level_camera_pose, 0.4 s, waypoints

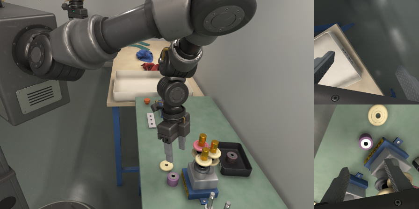R 86 472 502, 14 98 -11, 60 0 80, 62. L -411 282 1218, 0 100 0, -81 0 58, 110. Base. Camera 619, 3 51 86, 100 -6 0
R521618376514598489560500580062 L397570555500600500419500558110 B500500500

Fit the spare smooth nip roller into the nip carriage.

R522649376521597489544500590062
